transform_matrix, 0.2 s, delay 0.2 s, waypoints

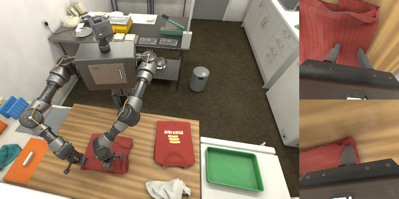R 550 -238 21, 0 0 -100, -20 -98 0, 0. L 558 -28 33, 0 0 -100, 98 -20 0, 52. Base. Camera 864 252 1143, -61 0 -79, 4 100 -3
right matrix: 0.979 -0.205 0.004 0.550 -0.205 -0.979 -0.004 -0.238 0.005 0.003 -1.000 0.021; gripper: 0.000
left matrix: 0.202 0.979 -0.001 0.558 0.979 -0.202 0.001 -0.028 0.001 -0.001 -1.000 0.033; gripper: 0.052
base: 0.000 0.000 0.000

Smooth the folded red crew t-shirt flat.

right matrix: 0.981 -0.195 -0.002 0.550 -0.195 -0.981 0.004 -0.238 -0.002 -0.004 -1.000 0.017
left matrix: 0.202 0.979 -0.005 0.564 0.979 -0.202 0.002 -0.004 0.001 -0.005 -1.000 0.023; gripper: 0.049
base: 0.000 0.000 0.001
